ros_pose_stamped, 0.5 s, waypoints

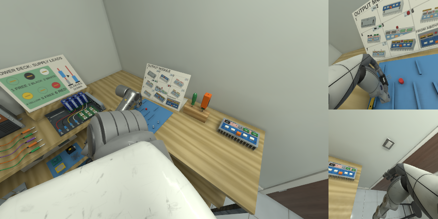R 560 -46 405, 0 0 -100, 100 0 0, 104, tips 9 -10 133, 25 112 135, 7 113 135, -11 113 131. L 221 761 57, 12 -8 -99, -57 -82 -1, 18, tips 16 -27 122, 17 -74 123, 7 -48 69, -11 -46 60. Base. Head 63 45. Camera 91 75 661, 32 63 -70, 89 -46 0
right_pose: {position: {x: 0.5602, y: -0.0465, z: 0.4054}, orientation: {x: 0.707, y: 0.707, z: -0.002, w: 0.000}}
right_gripper: {position: 0.1037}
right_thumb: {thumb_x: 0.0088, thumb_y: -0.0099, thumb_z: 0.1331}
right_index: {index_x: 0.0249, index_y: 0.1122, index_z: 0.1349}
right_middle: {middle_x: 0.0065, middle_y: 0.1127, middle_z: 0.1353}
right_ring: {ring_x: -0.0114, ring_y: 0.1131, ring_z: 0.1314}
left_pose: {position: {x: 0.2211, y: 0.7609, z: 0.0568}, orientation: {x: 0.951, y: -0.300, z: 0.071, w: 0.017}}
left_gripper: {position: 0.0176}
left_thumb: {thumb_x: 0.0158, thumb_y: -0.0270, thumb_z: 0.1219}
left_index: {index_x: 0.0174, index_y: -0.0737, index_z: 0.1231}
left_middle: {middle_x: 0.0069, middle_y: -0.0479, middle_z: 0.0686}
left_ring: {ring_x: -0.0110, ring_y: -0.0460, ring_z: 0.0601}
base: {forward: 0.0000, left: 0.0000, turn_left: 0.000}
head: {pan: 1.097, tilt: 0.779}

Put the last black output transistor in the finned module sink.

right_pose: {position: {x: 0.5602, y: -0.0464, z: 0.4054}, orientation: {x: 0.707, y: 0.707, z: -0.001, w: 0.000}}
left_pose: {position: {x: 0.2774, y: 0.6778, z: 0.0911}, orientation: {x: 0.894, y: -0.442, z: 0.070, w: 0.028}}
left_gripper: {position: 0.0025}
left_thumb: {thumb_x: 0.0163, thumb_y: -0.0362, thumb_z: 0.1196}
left_index: {index_x: 0.0186, index_y: -0.0643, index_z: 0.1201}
left_middle: {middle_x: 0.0069, middle_y: -0.0474, middle_z: 0.0690}
left_ring: {ring_x: -0.0110, ring_y: -0.0458, ring_z: 0.0605}
